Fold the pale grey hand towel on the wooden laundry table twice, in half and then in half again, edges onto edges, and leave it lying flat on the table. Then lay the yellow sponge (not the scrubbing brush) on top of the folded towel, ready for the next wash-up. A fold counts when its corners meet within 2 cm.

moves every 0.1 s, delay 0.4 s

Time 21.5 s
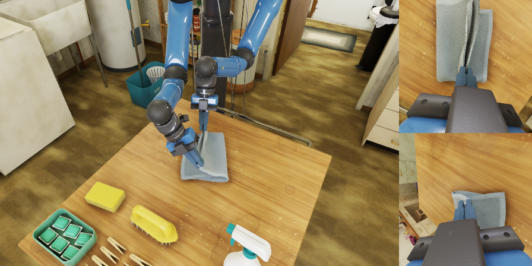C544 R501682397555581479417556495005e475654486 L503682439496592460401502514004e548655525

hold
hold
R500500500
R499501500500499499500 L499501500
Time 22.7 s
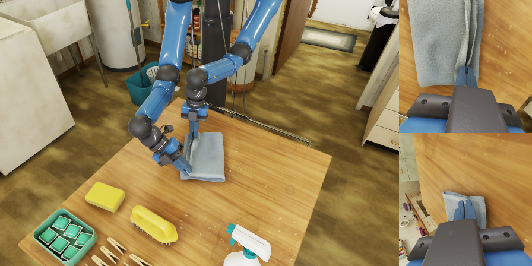C544 R492691397566573480425566494005e468654487 L495691439494596472402499520004e543647520

hold
hold
hold
hold
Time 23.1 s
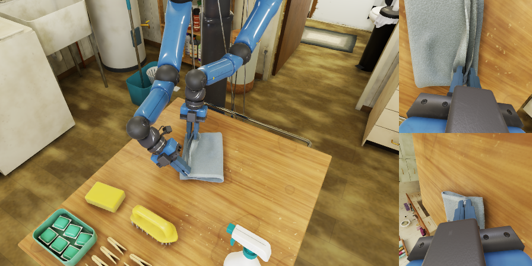C544 R491692397566572480426567494005e468654487 L494692439493596472402499520030e543647520

hold
R496493500 L496493500500500499500
R491486500500500501500 L492485501
R488480500 L488479501
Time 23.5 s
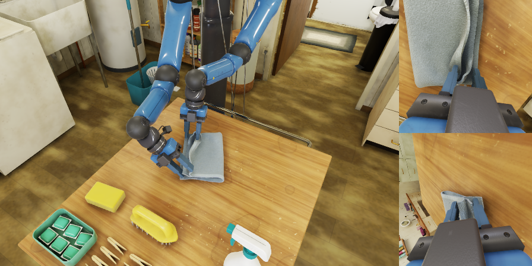C544 R491692397566572480426567494034e468654487 L494692439493596472402499520034e543647520

R485477500500499501540 L490478501499500500500
R476476494496494507540 L511478499497501500500
R467477488492488514540 L535479497496501501500
R464479486491486517540 L546480496495500502500
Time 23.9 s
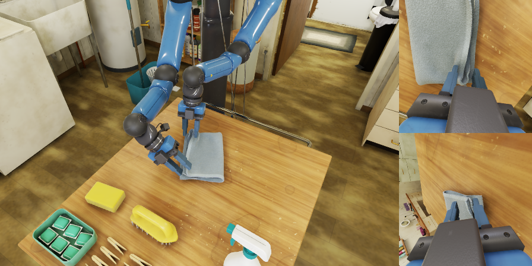C544 R489688397566573480425566494034e467653487 L492688439494596472402500520034e542645520

R463479486490486518540 L548481496495500501500
R463480486490486518537 L547481497495500501500
R462481486490486517500 L546480497495501501500
R462483485490486517500 L547480497496501500500
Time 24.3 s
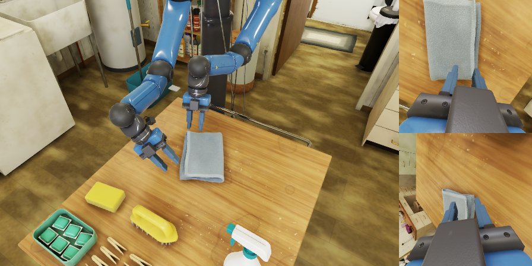C544 R476678393557580481418554480048e463645482 L499678438493594468402500521034e544647520

R462484485490486518500 L547480497496500500500
R463485484490486518500 L547481497495500501500
R463486484490486517500 L546480496495500501500
R463487484490486517500 L546480497495500501500
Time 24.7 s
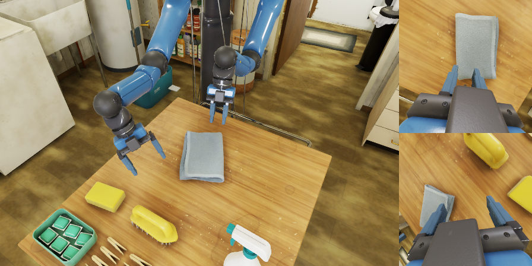C544 R460669387539589479415527455092e459632476 L520669437491591460402500522034e555656522

R462488484490486517500 L546480497495500501500
R462489484490486517500 L546480497495500500500
R466490485490487516500 L542481497496501500500
R480494491494492510500 L525489498498501501500
